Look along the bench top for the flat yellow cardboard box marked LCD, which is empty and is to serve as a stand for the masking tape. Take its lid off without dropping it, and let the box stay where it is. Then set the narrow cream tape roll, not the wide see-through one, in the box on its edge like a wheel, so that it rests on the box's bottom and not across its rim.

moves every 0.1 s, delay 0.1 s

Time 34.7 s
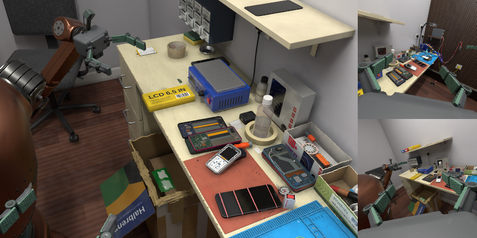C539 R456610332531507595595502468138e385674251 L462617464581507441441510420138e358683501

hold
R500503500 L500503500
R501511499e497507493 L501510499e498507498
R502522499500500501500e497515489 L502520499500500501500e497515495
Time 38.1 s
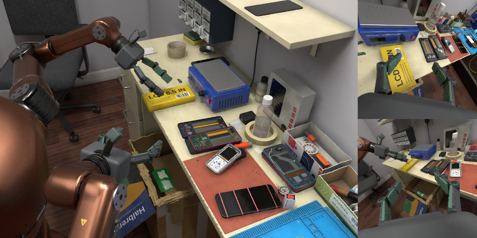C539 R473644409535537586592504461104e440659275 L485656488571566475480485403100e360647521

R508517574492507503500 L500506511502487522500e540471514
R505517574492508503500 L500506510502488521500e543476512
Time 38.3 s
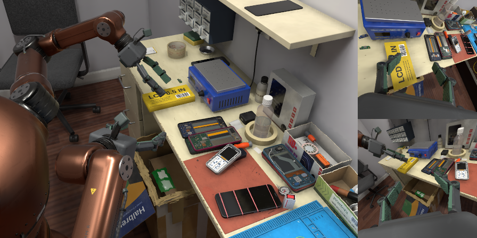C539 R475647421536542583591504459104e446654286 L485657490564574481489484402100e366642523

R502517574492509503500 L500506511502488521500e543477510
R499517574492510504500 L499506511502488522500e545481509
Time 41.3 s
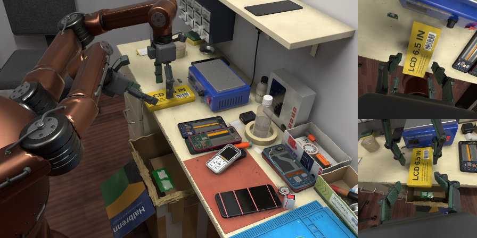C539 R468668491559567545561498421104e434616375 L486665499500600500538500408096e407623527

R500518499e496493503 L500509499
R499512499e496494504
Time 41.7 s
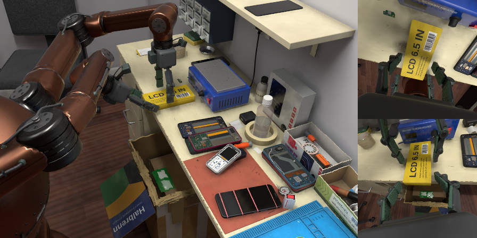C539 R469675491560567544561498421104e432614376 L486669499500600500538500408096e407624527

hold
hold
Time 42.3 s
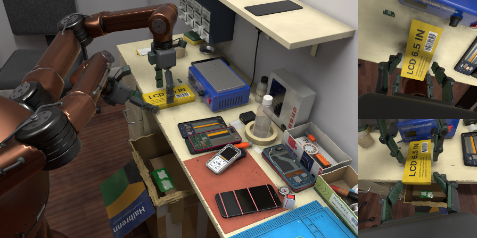C539 R469676491560567544561498421092e432614376 L486670499500600500538500408096e407624528

hold
hold
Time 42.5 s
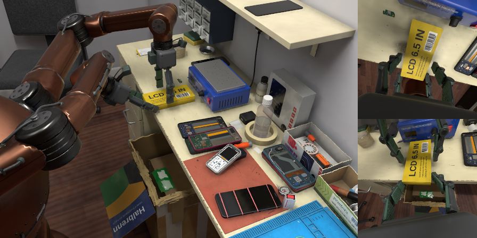C539 R469676491560567544561498421089e432614376 L486670499500600500538500408096e407624528

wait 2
L500503499
L500505499
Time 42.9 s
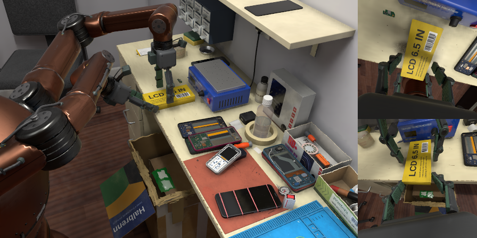C539 R469676491560567544561498421089e432614376 L486670499500600500538500408096e407624528

L500506500
hold
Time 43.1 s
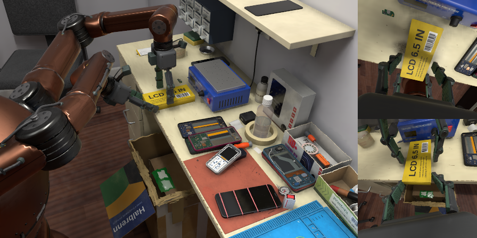C539 R469676491560567544561498421089e432614376 L486671499500600500538500408096e407624528

hold
hold
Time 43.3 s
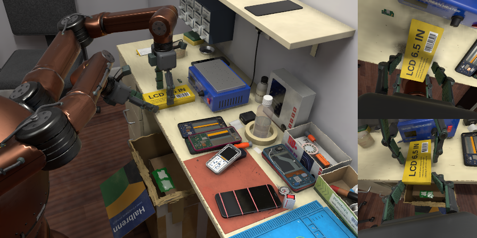C539 R469676491560567544561498421089e432614376 L486671499500600500538500408096e406624528

L499500499500500499481
hold
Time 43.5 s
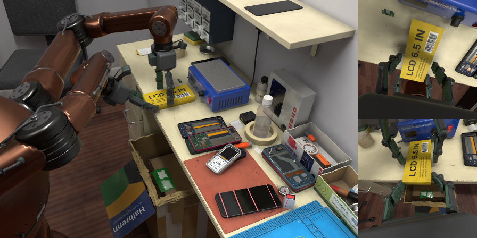C539 R469676491560567544561498421089e432614376 L486671499500600500538500408096e406624528

hold
L500499500500500500500
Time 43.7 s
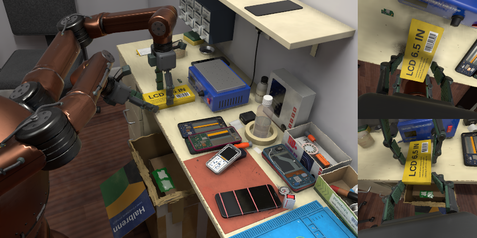C539 R469676491560567544561498421089e432614376 L486671499501600500538500408085e406625528

hold
hold
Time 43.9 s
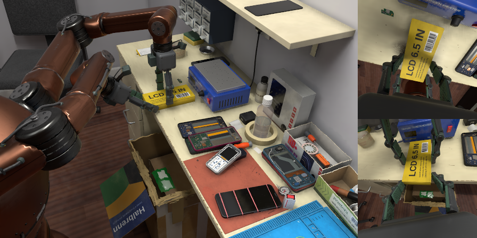C539 R469676491560567544561498421089e432614376 L486671499500600500538500408084e406625528

hold
L500498500
L499496500
L499493499
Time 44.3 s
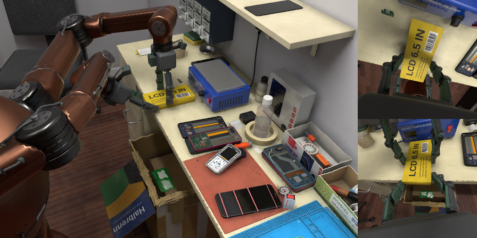C539 R469676491560567545561498421089e432614376 L486671499500600500538500408084e406625528

L498490499
L497488498
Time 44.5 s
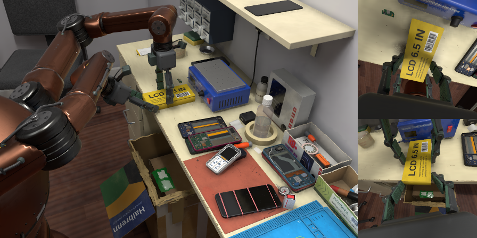C539 R469676491560567545561498421089e432614376 L486671499500600500538500408084e406625528

L497486498
L497489498
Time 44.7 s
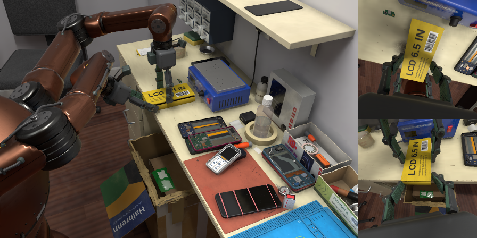C539 R469676491560567545561498421089e432614376 L486669499500600500538500408084e406624528

L498493499
hold
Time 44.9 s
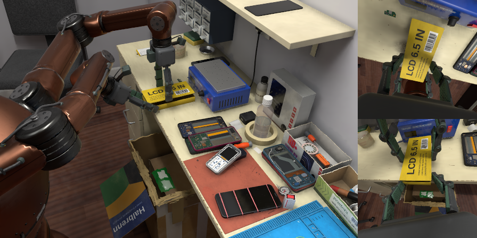C539 R469676491560567545561498421089e432614376 L485667498501600500538500408084e406624528

hold
hold
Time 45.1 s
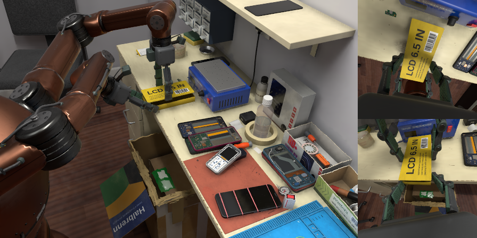C539 R469676491560567545561498421089e432614376 L485666498500600500538500408084e406624528

R499499499500500500521 L496490511
L492482524500499500500
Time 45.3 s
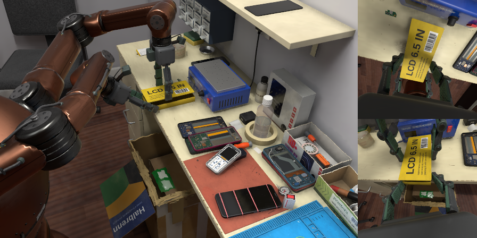C539 R469676491560567545561498421089e432614376 L485666498500600500538500408084e406624528

L487481543500498500500
R497497496 L482487556500496500500
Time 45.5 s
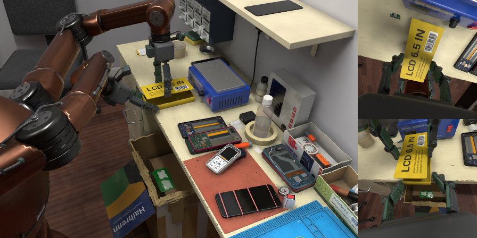C539 R469676491560567545561498421096e432614376 L484663502500600500538500408084e405624528

R492494485 L480496564500496501500
R487489472 L480502567501495500500
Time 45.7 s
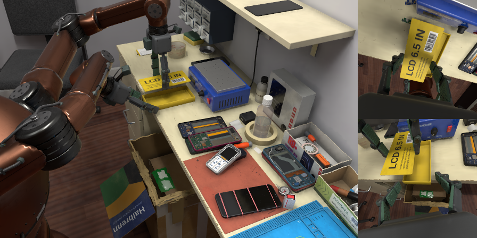C539 R468676490560567545561498421110e433613375 L480662514500600499541499409084e400625528

R489484457 L482509566501496500500
R496480446501501499500 L485516563501496500500
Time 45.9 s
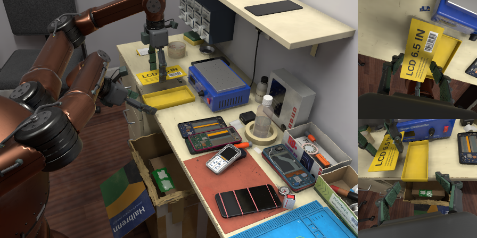C539 R466674486560566545561498421110e434612373 L478662522500600499542499409084e398626528

R506479437501501499500 L490525559501496500500
R512478432502501499500 L494531553
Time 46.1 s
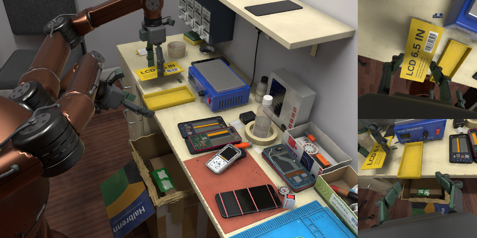C539 R466671478561566545561498421110e437608366 L476665532500600499544499410084e394627528

R515479428502500499500e520476430 L497532539502497500500
R515480426502500498500e515479427 L498528524e495506500
